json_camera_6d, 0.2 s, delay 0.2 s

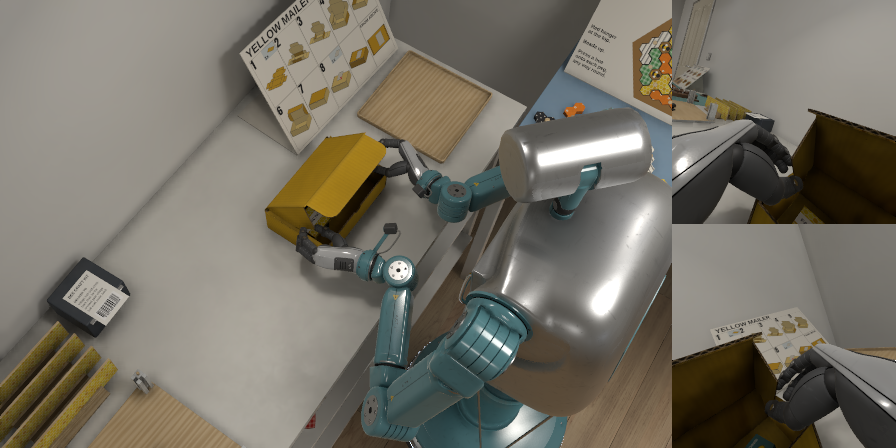R 80 -147 1740, -91 2 42, 9 -96 26, 16, tips 18 30 124, 22 64 125, 2 60 124. L -52 18 1651, -48 -52 71, 88 -26 40, 16, tips 18 -31 124, 22 -63 125, 8 -62 125. Base. Camera 2365, 1 -47 -88
{"right": {"position": [0.080, -0.147, 1.740], "rotation": [-0.405, -0.276, -0.872, 0.094, -0.961, 0.260], "gripper": 0.016, "thumb": [0.018, 0.030, 0.124], "index": [0.022, 0.064, 0.125], "middle": [0.002, 0.060, 0.124]}, "left": {"position": [-0.052, 0.018, 1.651], "rotation": [0.023, -0.815, -0.578, 0.877, -0.261, 0.403], "gripper": 0.016, "thumb": [0.018, -0.031, 0.124], "index": [0.022, -0.063, 0.125], "middle": [0.008, -0.062, 0.125]}, "base": [0.000, 0.000, 0.000]}

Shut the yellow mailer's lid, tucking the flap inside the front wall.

{"right": {"position": [0.100, -0.148, 1.731], "rotation": [-0.408, -0.278, -0.870, 0.101, -0.960, 0.260], "gripper": 0.022, "thumb": [0.015, 0.028, 0.124], "index": [0.021, 0.065, 0.125], "middle": [0.004, 0.066, 0.125]}, "left": {"position": [-0.043, 0.031, 1.633], "rotation": [0.019, -0.815, -0.579, 0.883, -0.257, 0.392], "gripper": 0.022, "thumb": [0.015, -0.027, 0.124], "index": [0.021, -0.067, 0.125], "middle": [0.004, -0.066, 0.125]}, "base": [0.000, 0.000, 0.000]}
